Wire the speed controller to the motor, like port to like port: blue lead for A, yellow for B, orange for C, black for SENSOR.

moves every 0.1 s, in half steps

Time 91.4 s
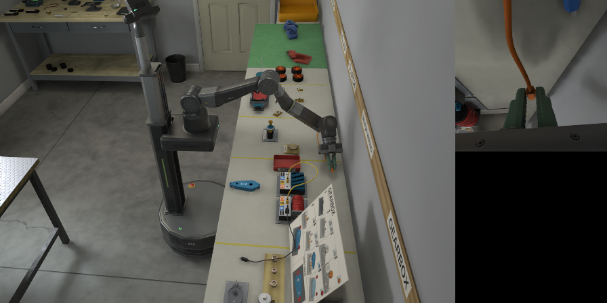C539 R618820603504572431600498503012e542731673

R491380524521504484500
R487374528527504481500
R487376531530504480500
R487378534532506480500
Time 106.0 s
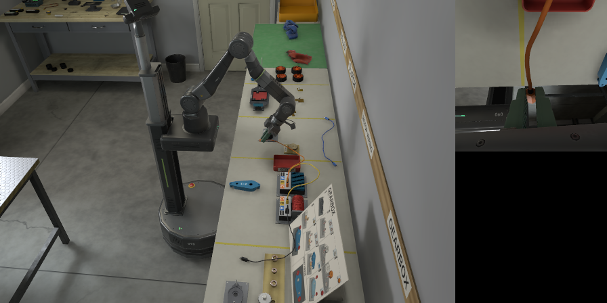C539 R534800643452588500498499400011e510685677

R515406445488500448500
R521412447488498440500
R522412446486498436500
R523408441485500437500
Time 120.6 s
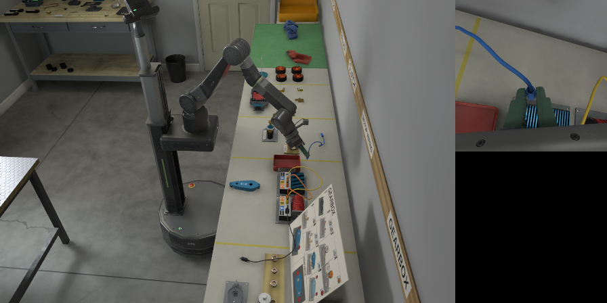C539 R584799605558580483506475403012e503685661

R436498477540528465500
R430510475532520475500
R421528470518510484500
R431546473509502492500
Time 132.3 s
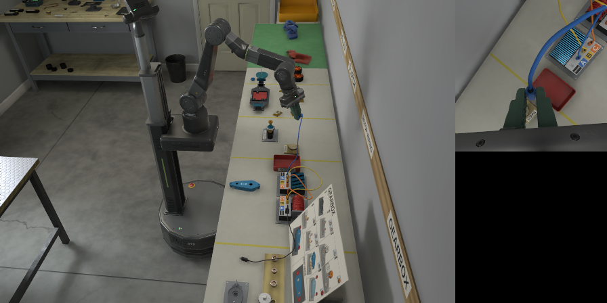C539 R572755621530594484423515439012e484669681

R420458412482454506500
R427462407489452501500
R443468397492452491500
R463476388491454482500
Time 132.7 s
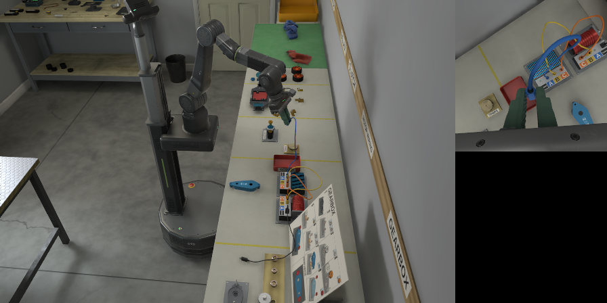C539 R559747600539591488449511415012e476667675

R488488383489456475500
R511500381485460469500
R527514381480464465500
R532524384476470464500
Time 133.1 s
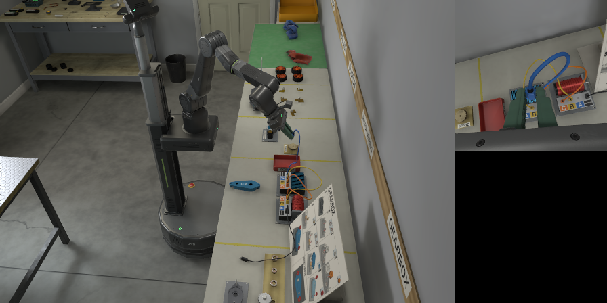C539 R562748574561579493477508403012e479674658

R533540389478480471500
R531556398483488480500
R523574410491494489500
R513592422495498496500
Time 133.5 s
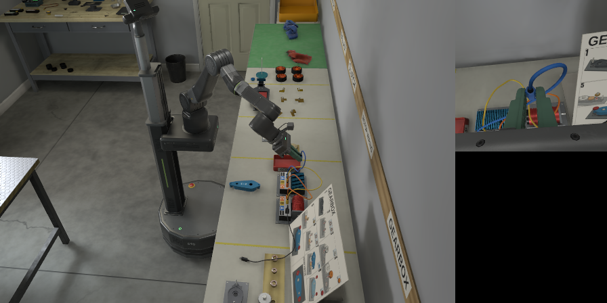C539 R567762552571570491486501401012e485687639

R492604444
R473610464
R455610485
R448612500
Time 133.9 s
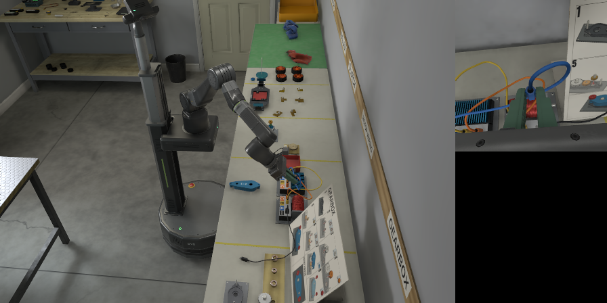C539 R561786545571570490486500401012e487698628

R454606508
R465600507
R479586506
R487572503
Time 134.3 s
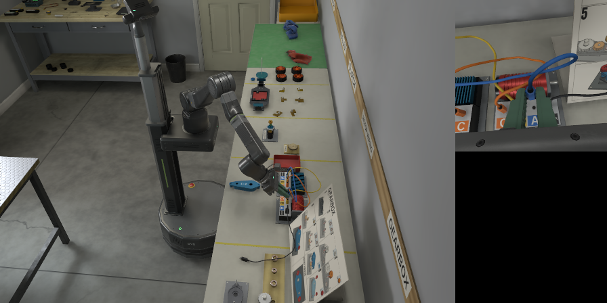C539 R555807546571570490486500401012e487705621

R493552505
R496534505
R497516503
hold
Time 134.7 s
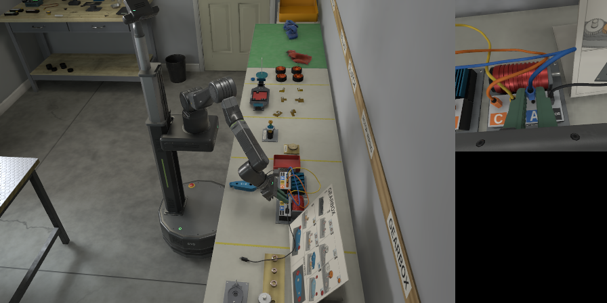C539 R554813546571570490486500401012e487709618

hold
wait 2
R500508503500498500500
R502520501
R502524501
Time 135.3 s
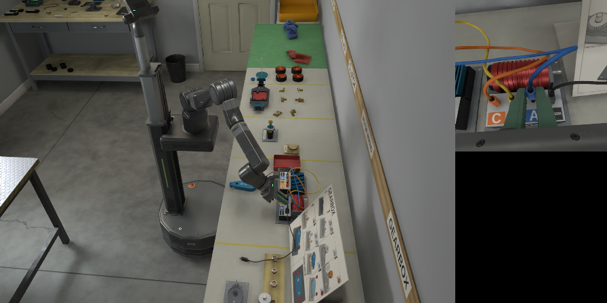C539 R554816546571570491487501401012e488711617

R502518501
R500514503
R499514502
R499512502
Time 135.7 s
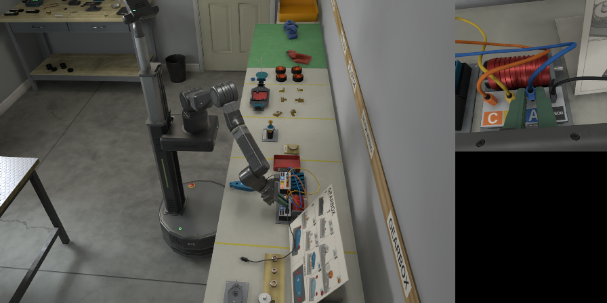C539 R555820546571570491487500401012e489714616

R499512502
R499512502
R497514503
R497524503500500500500
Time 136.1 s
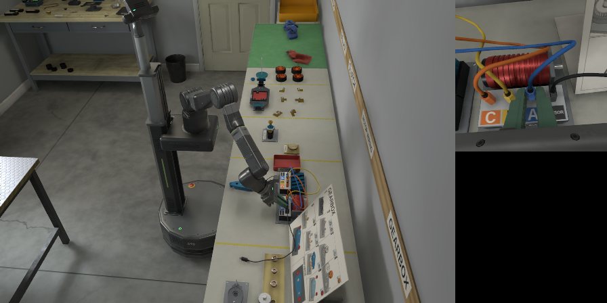C539 R555822546571569491487500401012e489715615

R500530503
R500534503
R500534503
R500534503
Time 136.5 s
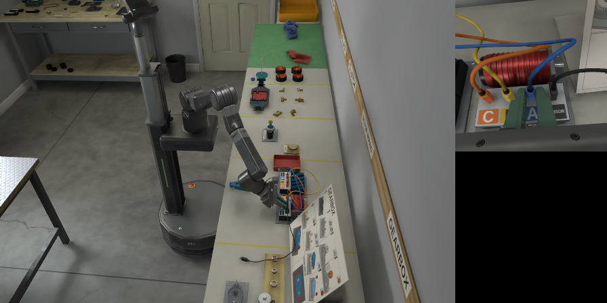C539 R555824546573567490487500401013e489717614

R500534503
hold
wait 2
R500518503
R500510503
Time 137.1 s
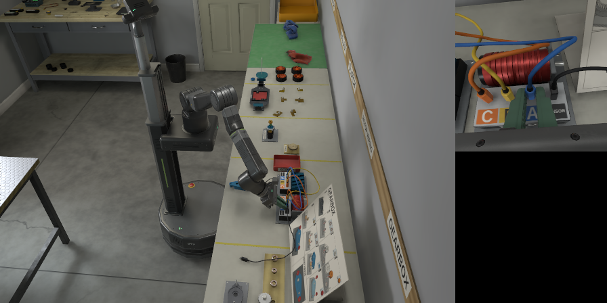C539 R555824546573568490487500401012e489717614

R499504504
R499500504502500504510
R497500503500500503508
hold
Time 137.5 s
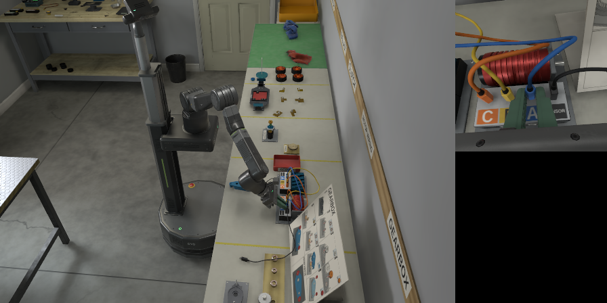C539 R555824546572569491487501401012e489717614

hold
R497494503
R486480504
R471464507
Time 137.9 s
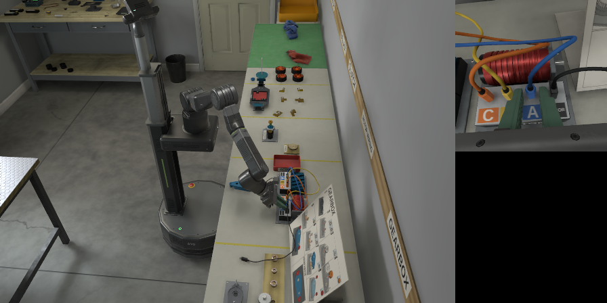C539 R554823546571570491487500401020e488715615

R457448508
R452438507
R452418507
R458400509
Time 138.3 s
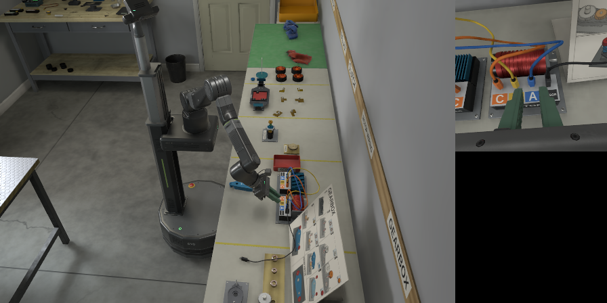C539 R544810547571569491487500401020e482704619

R473390519502500501500
R492396538502500504520
R502434575504502508500
R502476609503504513500
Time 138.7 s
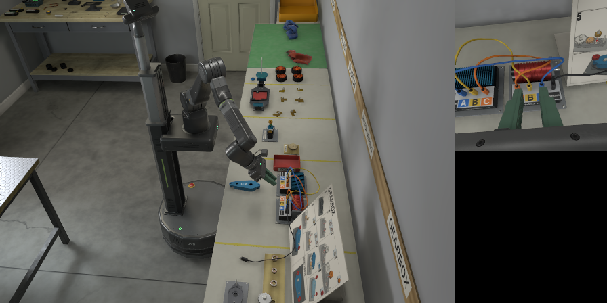C539 R541790556569572491486501401020e477689632

R501498626504504517500
R500502631506506521500
R498502629508508522500
R498502629506508524500
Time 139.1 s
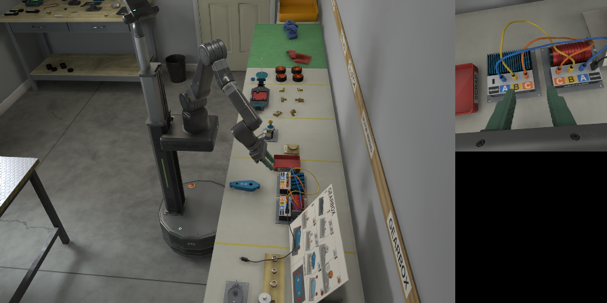C539 R542790583558581491481503402040e478677650

R498500629507508526500
R498500629507508526500
R498500629505510525500
R498500626505510522500
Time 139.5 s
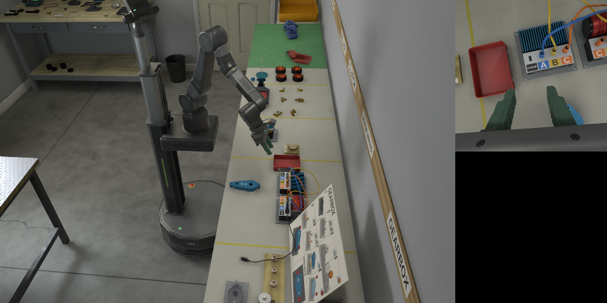C539 R541791610541591491474502403040e479670668

R498498621505508519500
R497500610503508518500
R498500592503506515500
R499500575502504510500
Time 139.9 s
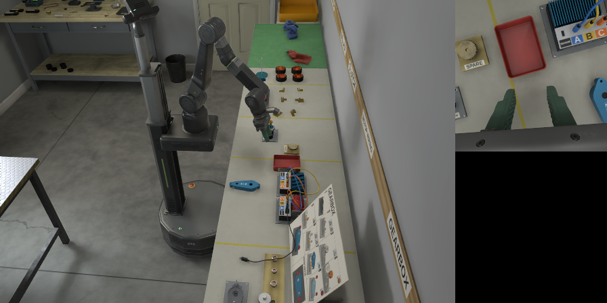C539 R541790634528596491469500405040e477667681

R501498555503504505500
R499498538502502504500
R499500520
R499500507
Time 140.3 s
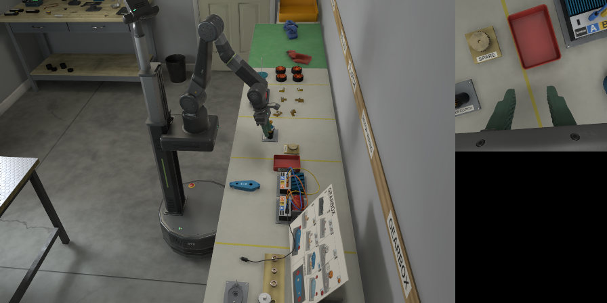C539 R541790642525597491467500406040e477666685

hold
hold
hold
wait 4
B498496500
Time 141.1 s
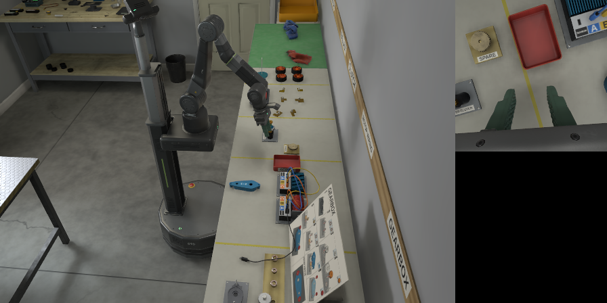C539 R541790642525596492467500406040e477666685

B494487500
R497500497 B487473500
B481461500
B476452500
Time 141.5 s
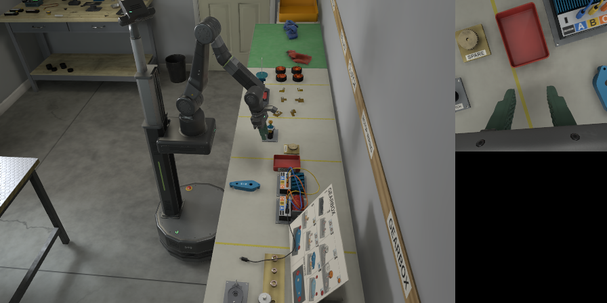C539 R536791633525597491467500405040e471666675

B474448500
B475448500
B477454499
B482463499
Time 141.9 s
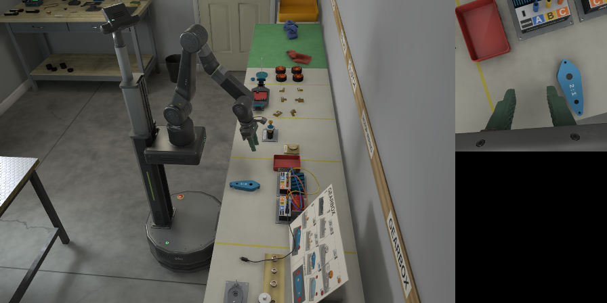C539 R522791612525596492467500406040e457666655

B488475500
B495488500
B500495500
B502492500
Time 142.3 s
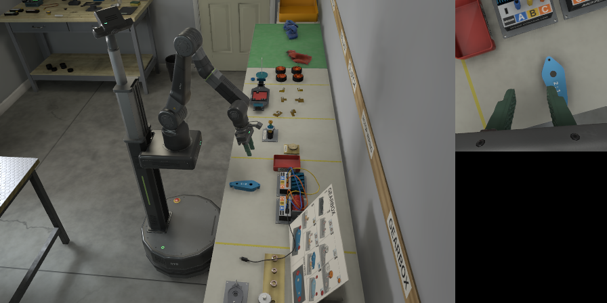C539 R518790606525596492467500406040e453666649

B503484500
B503475500
B504467500
B505460500
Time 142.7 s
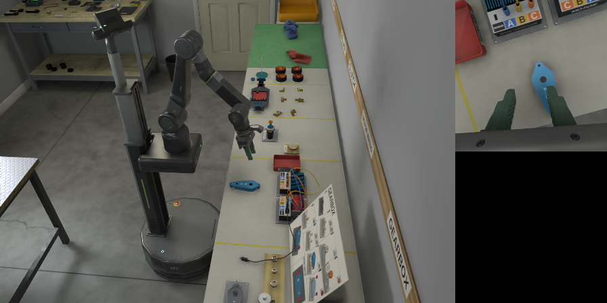C539 R518790596525596491467500406040e454666639

B506454500
B507449500
B508444499
B509439499
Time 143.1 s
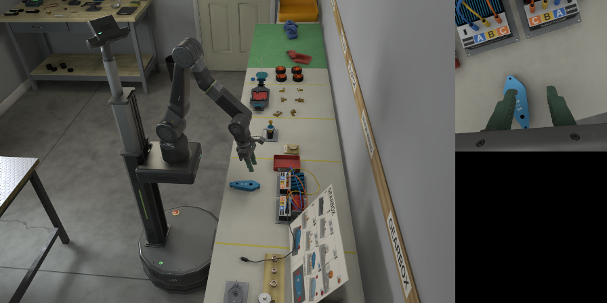C539 R519790574525596491467500406040e454666617

B509435500
B510433500
B510431499
B510429499
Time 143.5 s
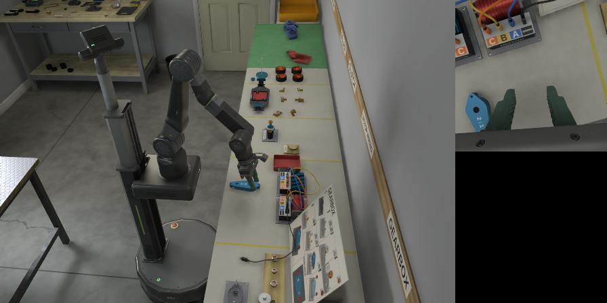C539 R519791545525596491467500406040e454666588

B510427500
B510428500
B510429500
B510431499
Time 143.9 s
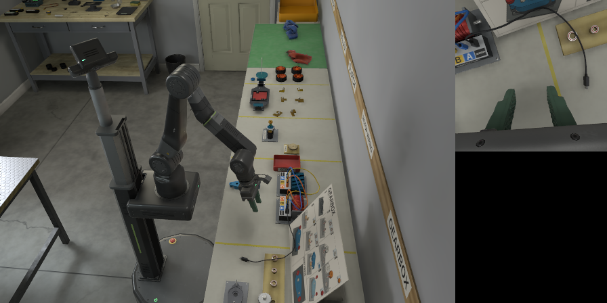C539 R519791514525597491467500406040e455666557

B510433499
B509437500
B508441500
B507446500
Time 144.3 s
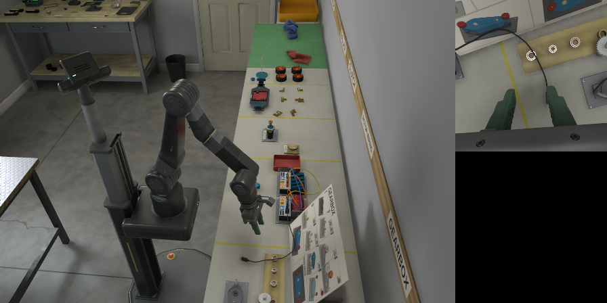C539 R520791486525597492467500406040e455666529

B507451499
B506457500
B506464500
B504471500
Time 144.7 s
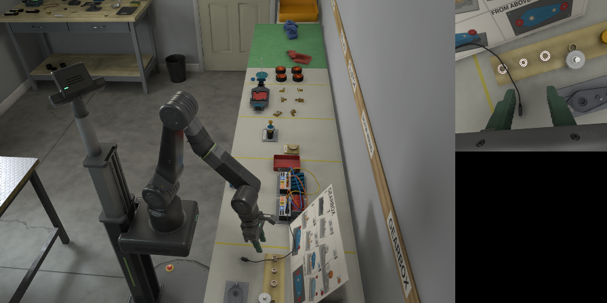C539 R520791466525597492467500406040e455666510

B503478500
B502485500
B501493500
hold
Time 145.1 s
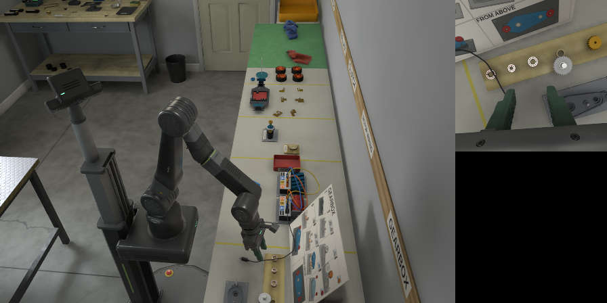C539 R520791459525597492467500406040e455666503

hold
R497512510504500508500
R493528518509502520500
R492538525513502531500
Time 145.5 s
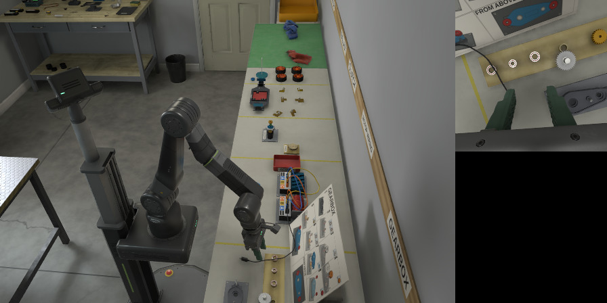C539 R519793462518598494466501406040e459667502

R491542529515502541500
R489544532519502549500
R486542533521502553500
R484538531522502555500
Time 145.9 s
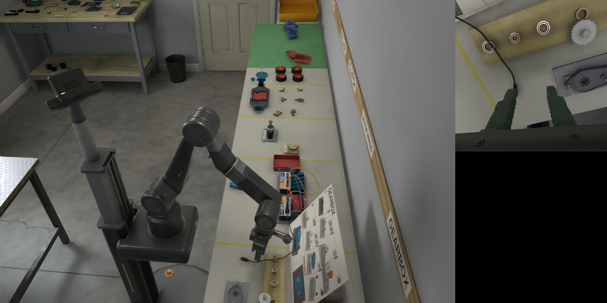C539 R517803468484598507464501407040e476675498

R486536533521502553500
R487534531519502552500
R487530528517502545500
R490528525513502537500
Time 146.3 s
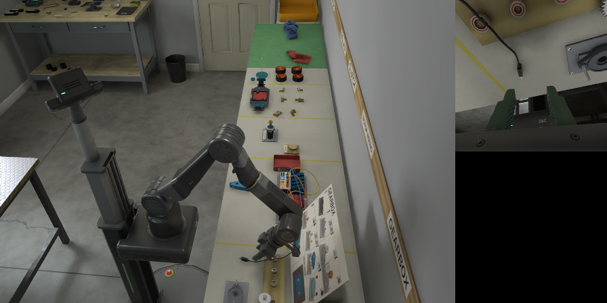C539 R515810474449583521463500407040e494690494

R491526524511502530500
R495524522509500523500
R496522517506500515500
R497512510502500507500
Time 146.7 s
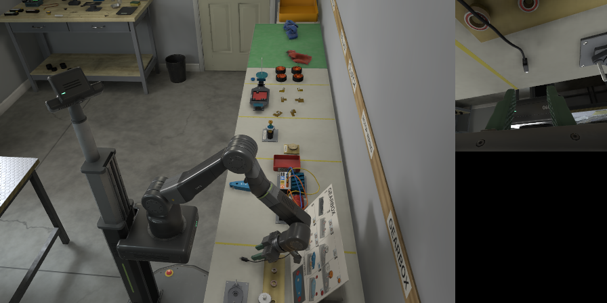C539 R514816479435571526462500407040e504700494

hold
hold
hold
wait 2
E507500
